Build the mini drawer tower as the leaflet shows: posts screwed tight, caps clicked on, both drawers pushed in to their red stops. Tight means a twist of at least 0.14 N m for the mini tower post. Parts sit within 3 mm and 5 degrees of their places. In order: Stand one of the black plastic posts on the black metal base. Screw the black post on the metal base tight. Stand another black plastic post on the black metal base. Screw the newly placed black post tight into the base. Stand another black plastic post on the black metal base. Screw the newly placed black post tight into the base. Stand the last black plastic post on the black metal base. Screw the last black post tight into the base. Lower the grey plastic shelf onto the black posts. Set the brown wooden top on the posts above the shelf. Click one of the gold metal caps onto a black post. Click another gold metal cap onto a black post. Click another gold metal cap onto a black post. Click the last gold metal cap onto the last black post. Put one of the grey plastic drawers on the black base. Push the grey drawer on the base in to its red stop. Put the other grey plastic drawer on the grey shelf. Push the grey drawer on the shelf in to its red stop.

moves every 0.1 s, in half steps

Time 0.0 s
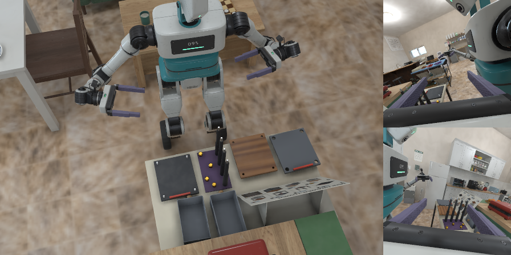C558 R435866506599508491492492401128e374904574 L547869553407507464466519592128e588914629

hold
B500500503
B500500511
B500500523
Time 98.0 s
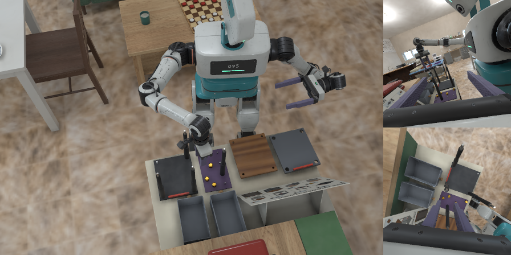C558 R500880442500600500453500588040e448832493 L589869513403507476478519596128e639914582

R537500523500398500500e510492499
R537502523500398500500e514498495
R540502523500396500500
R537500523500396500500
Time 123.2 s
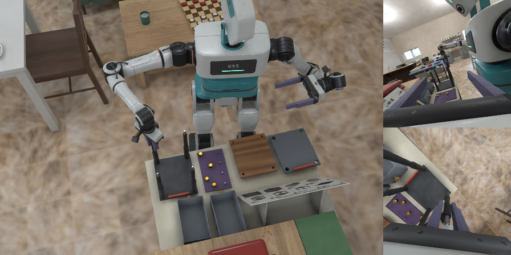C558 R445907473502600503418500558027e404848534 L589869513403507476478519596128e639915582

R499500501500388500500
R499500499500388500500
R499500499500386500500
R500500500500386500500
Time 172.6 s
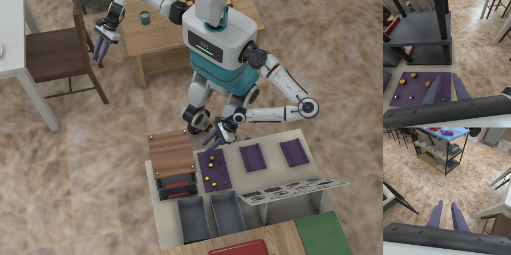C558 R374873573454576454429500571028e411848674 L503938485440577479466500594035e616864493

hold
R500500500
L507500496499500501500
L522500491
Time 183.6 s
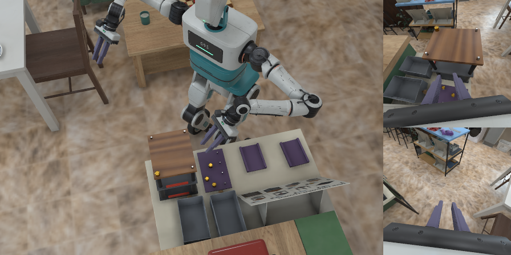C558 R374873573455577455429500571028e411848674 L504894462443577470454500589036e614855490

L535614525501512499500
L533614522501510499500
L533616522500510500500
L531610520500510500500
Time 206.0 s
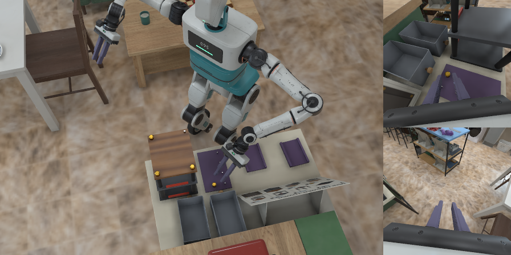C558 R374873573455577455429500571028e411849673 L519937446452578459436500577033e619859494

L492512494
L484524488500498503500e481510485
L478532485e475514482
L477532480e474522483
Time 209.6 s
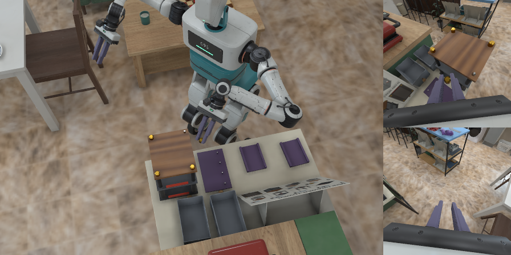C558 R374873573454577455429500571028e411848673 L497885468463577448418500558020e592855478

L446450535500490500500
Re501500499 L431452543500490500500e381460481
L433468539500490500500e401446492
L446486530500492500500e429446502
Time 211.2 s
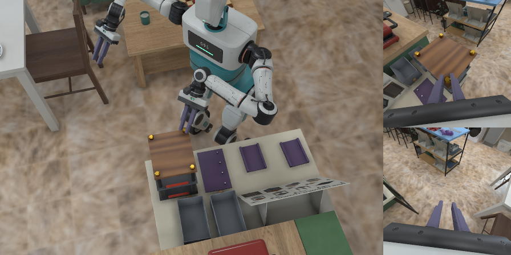C558 R374873573455577455429500571028e411848674 L480882478468577445414500550020e564842475

L500510500
L500510500
L500510500
L500510500
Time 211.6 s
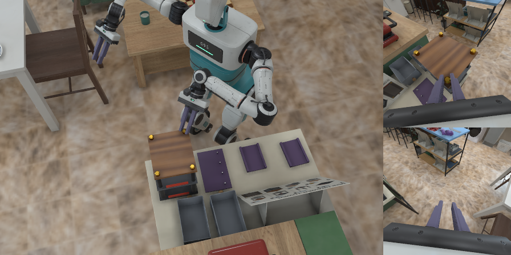C558 R374873573455577455429500571028e411848674 L480884478468577445414500550020e564844475

L501512501
L501516501
L500520500501500499500
L500524500
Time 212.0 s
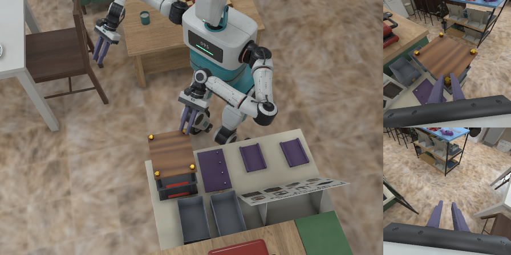C558 R374873573454577455429500571028e411848674 L480885478467576444413499550020e565844475

L501528501
L501528501
L499498499501500499500
hold
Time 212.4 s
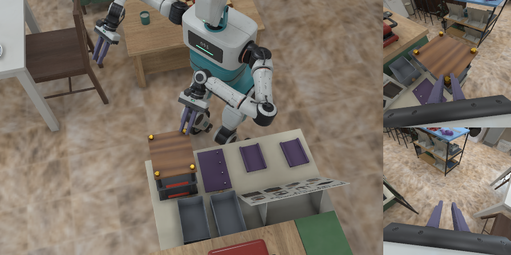C558 R374874573455577455429500571028e411848674 L480886478468576444413500550020e564845475

hold
hold
hold
hold
L500500500500500500500
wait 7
L500500500500500500514
hold
hold
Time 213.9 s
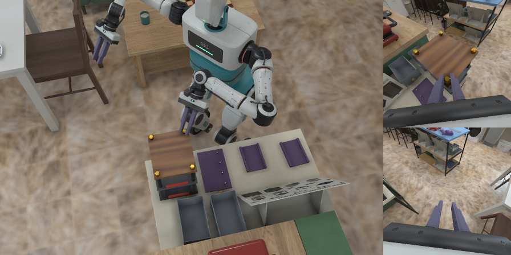C558 R374873573455577455429500571028e411848674 L480886478468577445413500550020e564845475

hold
hold
hold
L501498501
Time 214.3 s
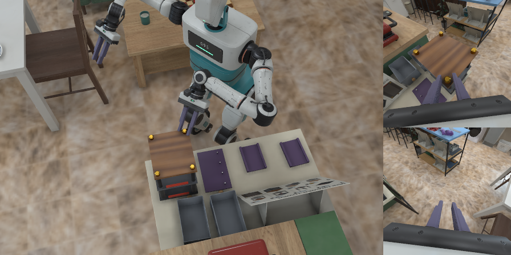C558 R374873573455577455429500571028e411848674 L480886478468577445413500550034e564845475

L505482509501500499500
L511462512501502499492
L525452501501508499500
L540456488503512497490
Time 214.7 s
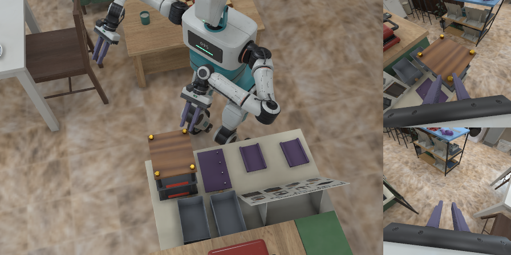C558 R374873573455577455429500571028e411848674 L484878479466578447415500553031e567842475

L544474474503516497500
L540494464502518496500
L542514448503522495500
L547528436503526495500
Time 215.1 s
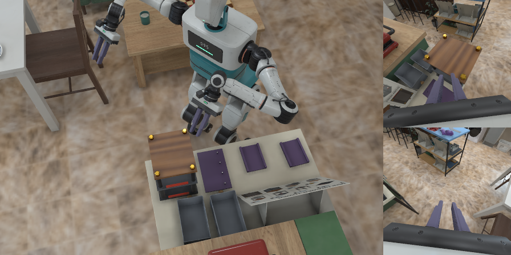C558 R374873573455577455429500571028e411848674 L494877469461580454425501566024e585844477

L545538433504526496500
L536544435503526495500
L527542443503522495500
L520538453502520496500
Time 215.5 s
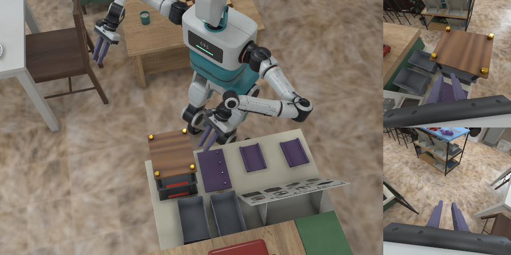C558 R374873573455577455429500571028e411848674 L501886456457583464438502578024e602850483

L514538455502520496500
L511540452502520496500
L508544449503520497500
L506546446504520496500
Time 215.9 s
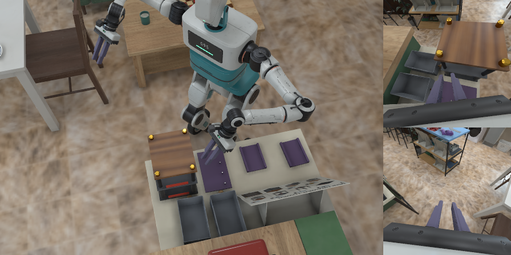C558 R374873573455577455429500571028e411848674 L503894447454584472449502586024e605852484

L502554439503524495500
L499560436503528495500e474506486
L497554443502524496500e472510487
L494540452500520497500e470514487
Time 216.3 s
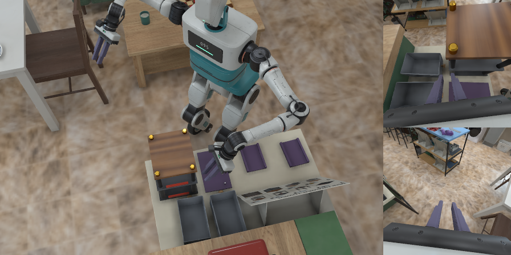C558 R374873573455577455429500571028e411848674 L503906433453587483466500594024e600855482

L493544453502520496500e458514484
L490548450502520496500
L491544457502518496500
L493530468500514497500
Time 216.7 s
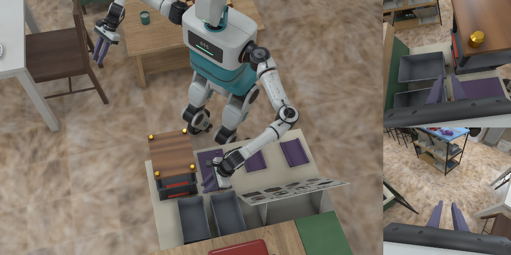C558 R374873573455577455429500571028e411848674 L501917422454589493482499598024e590858478

L495514483
hold
hold
hold
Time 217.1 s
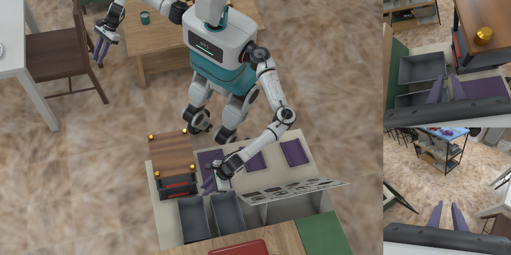C558 R374873573455577455429500571028e411848674 L501918421454589493484499599024e587859477

L495516497
L486532494
L479544495
L475550496
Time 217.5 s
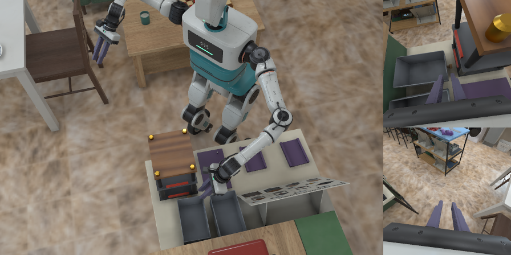C558 R374873573455577455429500571028e411848674 L497926420454589493484499599024e584861477

L472550496
L475550496
L478542496
L483534496
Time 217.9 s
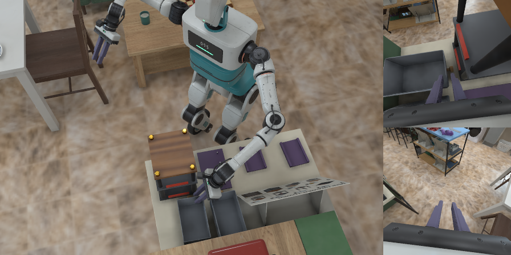C558 R374873573455577455429500571028e411848674 L492936419454589493484499599024e577866476

L490518498
L497506500
hold
hold
L500500500500500500476
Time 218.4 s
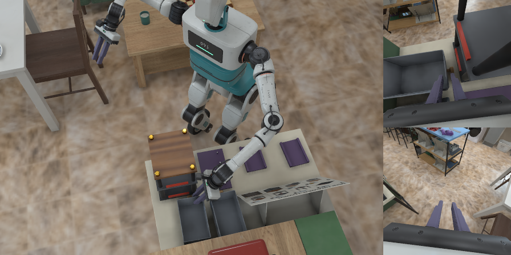C558 R374873573455577455429500571028e411848674 L491937419454589493484500599024e575867476

hold
hold
hold
hold
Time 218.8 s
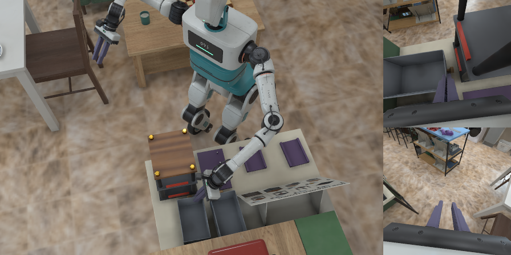C558 R374873573455577455429500571028e411848674 L491937419454589492483500599002e575867476

hold
L500480500
L500458500
L500438503
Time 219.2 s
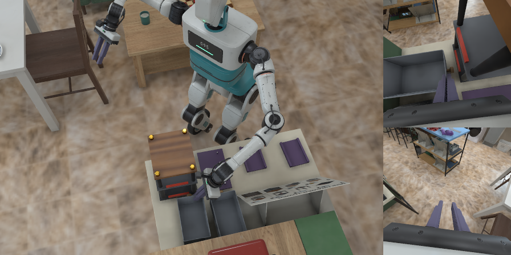C558 R374873573455577455429500571028e411848674 L492932419454589493483499599002e576865476

L501430507
L501430504
L499430501
L497420500
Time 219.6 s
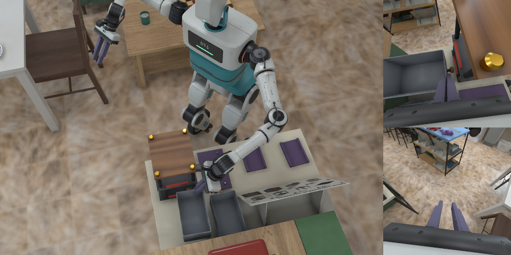C558 R374873573455577455429500571028e411848674 L491916420454589493483499599002e578860476

L496410501
L496414501
L496424498
L498426489
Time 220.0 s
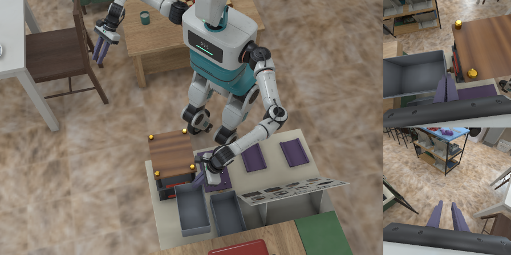C558 R374873573455577455429500571028e411848674 L491898420454589493484499599002e576853475

L499424484
L502426490
L500430500
L499428511497498500500
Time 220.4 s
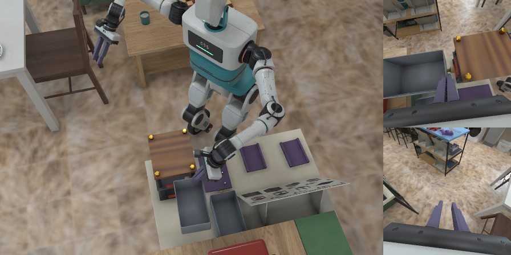C558 R374873573455577455429500571028e411848674 L491882419454589493483499599002e572846475

L496424525
L494422541e511464506
L491424553
L491436562
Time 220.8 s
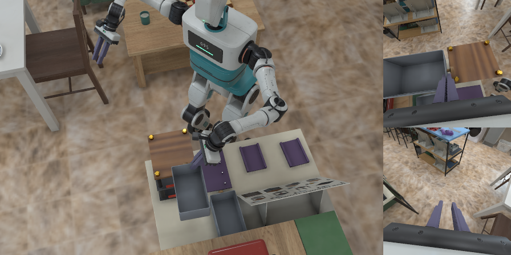C558 R374873573455577455429500571028e411848674 L489865429455589492482500598002e573838476

L489450566
L490464563
L489474566
L486482577
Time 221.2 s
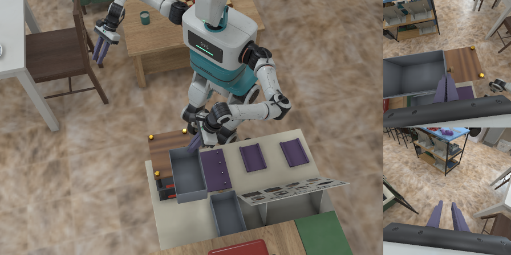C558 R374873573455577455429500571028e411848674 L487859441455589492482500598002e577836477

L484486590
L484490593
L484492590
L486496580
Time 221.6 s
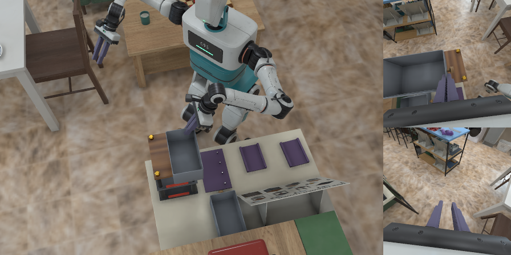C558 R374873573455577455429500571028e411848674 L484857461454589492482500598002e579835477

L488498567
L488500559500500500500
L488500556
L490498555
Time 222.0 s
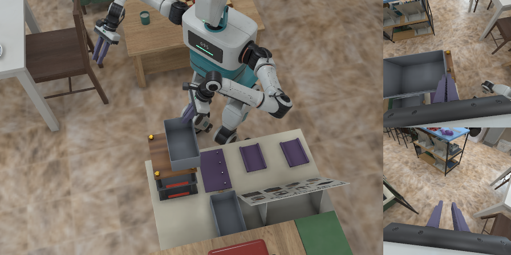C558 R374873573455577455429500571028e411848674 L481857476455589492482500598002e577834477

L492498551e494488503
L496500531e500488503
L498500510e501494501
hold
